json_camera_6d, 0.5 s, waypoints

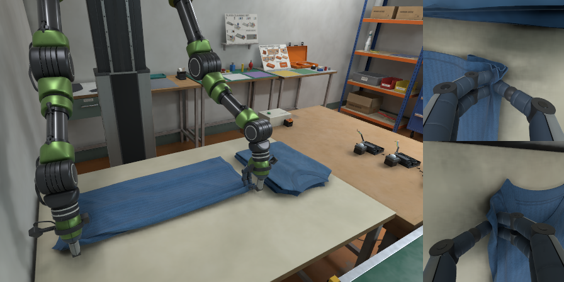R -387 290 747, -23 70 68, -47 -69 55, 5, tips 0 -10 142, 12 11 145, -12 11 145. L 147 169 1013, -19 69 70, 43 70 -57, 1, tips 0 8 142, 12 -10 145, -12 -9 145. Base. Camera 623, 2 -90 -44
{"right": {"position": [-0.387, 0.290, 0.747], "rotation": [-0.850, 0.196, -0.488, -0.473, -0.690, 0.548], "gripper": 0.005, "thumb": [0.000, -0.010, 0.142], "index": [0.012, 0.011, 0.145], "middle": [-0.012, 0.011, 0.145]}, "left": {"position": [0.147, 0.169, 1.013], "rotation": [0.882, -0.194, 0.430, 0.433, 0.696, -0.573], "gripper": 0.001, "thumb": [0.000, 0.008, 0.142], "index": [0.012, -0.010, 0.145], "middle": [-0.012, -0.009, 0.145]}, "base": [0.000, 0.000, 0.000]}

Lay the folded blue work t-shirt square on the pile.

{"right": {"position": [-0.385, 0.288, 0.743], "rotation": [-0.851, 0.191, -0.490, -0.479, -0.667, 0.571], "gripper": 0.034, "thumb": [0.000, -0.028, 0.145], "index": [0.012, 0.026, 0.147], "middle": [-0.012, 0.026, 0.147]}, "left": {"position": [0.149, 0.168, 1.008], "rotation": [0.882, -0.192, 0.431, 0.438, 0.674, -0.595], "gripper": 0.033, "thumb": [0.000, 0.027, 0.146], "index": [0.012, -0.026, 0.147], "middle": [-0.012, -0.026, 0.147]}, "base": [0.000, 0.000, 0.000]}
